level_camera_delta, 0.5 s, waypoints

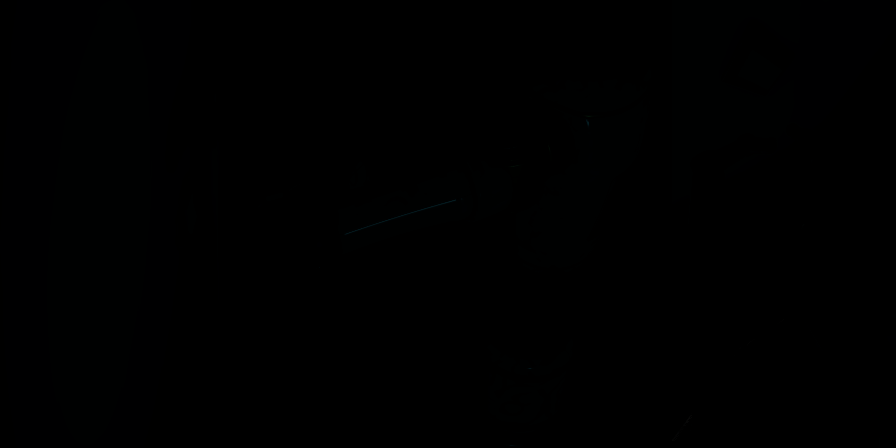R 66 952 1439, 0 100 0, -59 0 -81, 83, tips 0 -50 96, 0 49 97. L -40 1138 1204, -79 61 -3, 51 68 53, 6, tips 0 7 100, 0 -10 79. Camera 2199, 4 69 72, 100 -6 0

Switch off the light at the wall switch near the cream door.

R500500500500500500500 L500500500500501500577t500543496i500461517
